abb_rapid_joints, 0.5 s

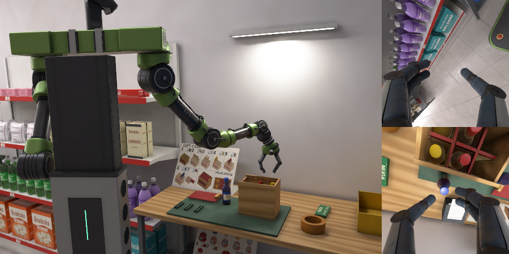R joints 49 37 60 -25 -70 -136, 467 -735 974, -1 6 -100, 2 100 6, 37, tips 0 -28 145, 12 26 147, -12 27 147. L joints 9 -43 142 0 -106 0, 257 246 968, 54 8 -84, -83 -12 -55, 59, tips 0 39 145, 12 -38 146, -12 -38 146. Torso joints 736. Base. Camera -1181 -481 1487, 98 10 -16, 9 -100 -3
T_ROB_R: MoveAbsJ [49.5,36.5,60.4,-25.3,-69.9,-135.6], vmax, fine, tool0;
T_ROB_R: g_MoveTo 37.2;
T_ROB_R: Set_thumb [0.0,-27.8,145.1];
T_ROB_R: Set_index [11.5,26.5,146.5];
T_ROB_R: Set_middle [-11.5,26.5,146.8];
T_ROB_L: MoveAbsJ [8.7,-43.2,142.0,0.0,-105.7,-0.2], vmax, fine, tool0;
T_ROB_L: g_MoveTo 59.2;
T_ROB_L: Set_thumb [0.0,38.8,145.3];
T_ROB_L: Set_index [11.5,-37.6,146.4];
T_ROB_L: Set_middle [-11.5,-37.6,146.4];
Set_torso [735.7];
Set_base [0.0,0.0,0.0];

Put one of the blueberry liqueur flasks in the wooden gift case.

T_ROB_R: MoveAbsJ [49.3,37.2,57.0,-25.5,-66.6,-134.7], vmax, fine, tool0;
T_ROB_R: g_MoveTo 37.0;
T_ROB_R: Set_thumb [0.0,-27.8,145.0];
T_ROB_R: Set_index [11.5,25.8,146.6];
T_ROB_R: Set_middle [-11.5,27.0,147.2];
T_ROB_L: MoveAbsJ [8.7,-43.2,142.0,-0.1,-105.7,-0.1], vmax, fine, tool0;
T_ROB_L: g_MoveTo 59.7;
T_ROB_L: Set_thumb [0.0,38.7,145.1];
T_ROB_L: Set_index [11.5,-37.9,146.4];
T_ROB_L: Set_middle [-11.5,-37.9,146.4];
Set_base [-0.1,0.1,0.0];
